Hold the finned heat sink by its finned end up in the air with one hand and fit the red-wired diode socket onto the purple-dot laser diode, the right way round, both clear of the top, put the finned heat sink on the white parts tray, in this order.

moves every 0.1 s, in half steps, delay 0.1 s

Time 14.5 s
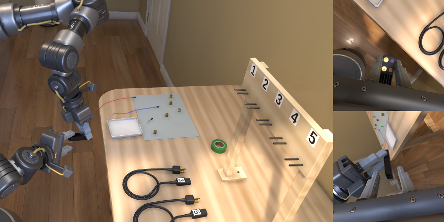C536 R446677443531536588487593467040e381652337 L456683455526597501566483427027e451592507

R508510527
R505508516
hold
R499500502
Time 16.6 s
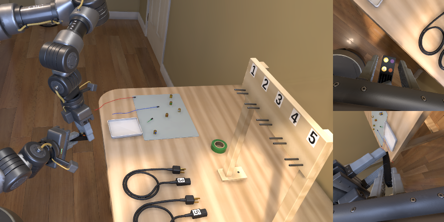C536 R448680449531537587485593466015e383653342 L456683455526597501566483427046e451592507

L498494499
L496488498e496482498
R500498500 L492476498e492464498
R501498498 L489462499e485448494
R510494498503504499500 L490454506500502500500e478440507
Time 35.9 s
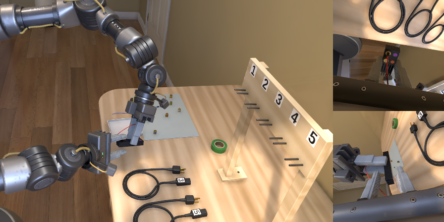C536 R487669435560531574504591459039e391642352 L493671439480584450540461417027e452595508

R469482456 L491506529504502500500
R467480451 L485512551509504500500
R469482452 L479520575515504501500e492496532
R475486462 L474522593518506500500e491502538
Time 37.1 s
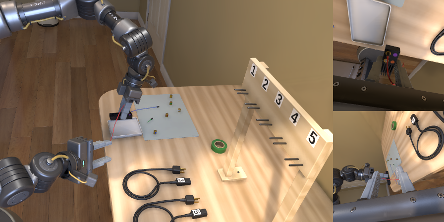C536 R479664422560531574504591459039e385641335 L480684492475596484530492405027e445595531

L492538575516506499500
L503548551512504499500
L516558526e515540485
L522560509
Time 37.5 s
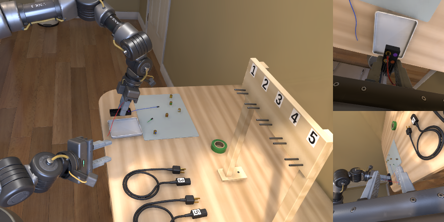C536 R479664422560531574504591459039e385641335 L480694503475597493527500404027e446600531

L525554500
L522540498
L517526498
L510512498
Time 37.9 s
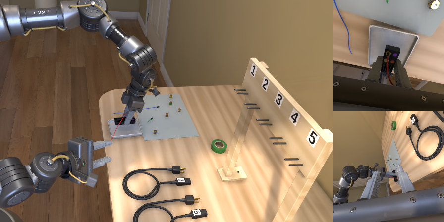C536 R479664422560531574504591459039e385641335 L484703503475597493528500404027e449606526

hold
hold
hold
L497504501
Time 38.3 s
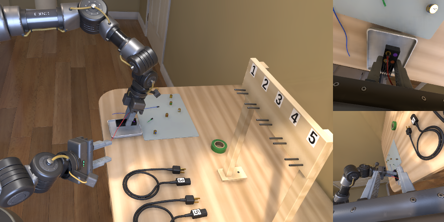C536 R479664422560531574504591459039e385641335 L485703503476597493528499404027e449607526

L497510501502500501500
L496518503e502522501
L496524503
L496522503
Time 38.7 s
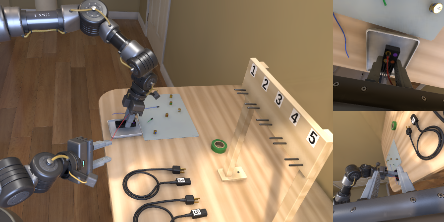C536 R479664421560531574504591459039e385641335 L484707503475597493528500404027e449610526

L497516501
L498510499
L500506500
hold
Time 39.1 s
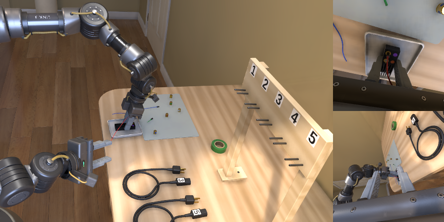C536 R479664422560531574504591459039e385641335 L484709503475597493527500404027e449612526

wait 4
L499502502
hold
hold
L500502500500500500517
hold
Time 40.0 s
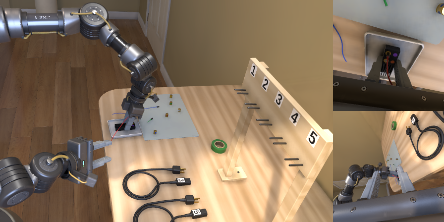C536 R479664422560531574504591459039e385641335 L484709503475597493528500404027e449612526

hold
hold
hold
L500498500
L500496500
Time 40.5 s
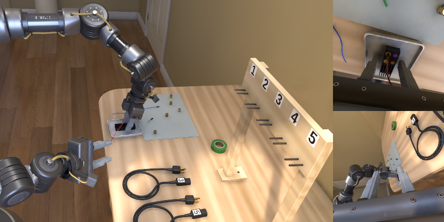C536 R479664422560531574504591459039e385641335 L484710503475597493528500404044e449612526

L502490501
L504482502
L508472502
L510460503
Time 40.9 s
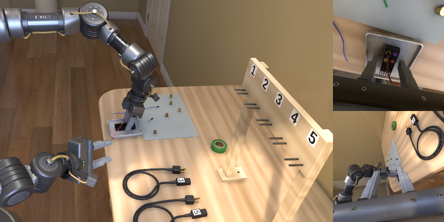C536 R479664422560531574504591459039e385641335 L485707504475597493528500404044e449610526

L510446503
L510432503
L511420501
L511418501
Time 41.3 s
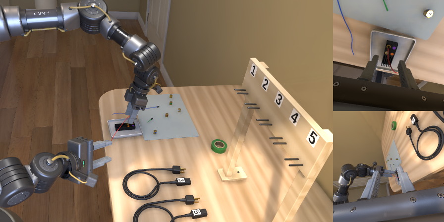C536 R479664422560531574504591459039e385641335 L487695504475597493528500404044e449603525

L508422502
L505436503e498460487
L504456502e497466489
L502476501e497478492
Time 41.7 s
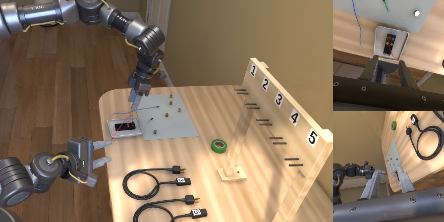C536 R479664422560531574504591459039e385641335 L489681505475597493528500404044e448595524

L500490500e499494497
hold
L500500500
hold
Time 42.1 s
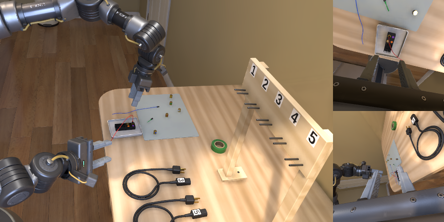C536 R479664422560531574504591459039e385641335 L489679505475597493528500404044e448594523

hold
hold
hold
hold
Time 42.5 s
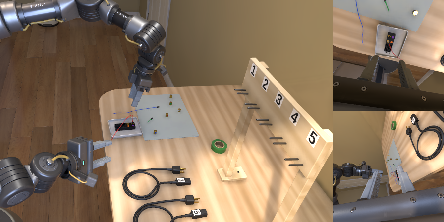C536 R479664422560531574504591459039e385641335 L489679505475597493528500404044e448594523

hold
hold
hold
hold
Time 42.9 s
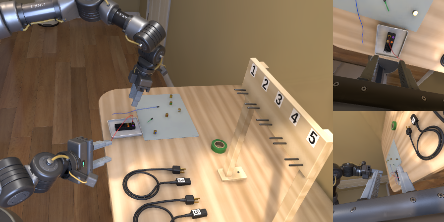C536 R479664422560531574504591459039e385641335 L489679505475597493528500404044e448594523

done
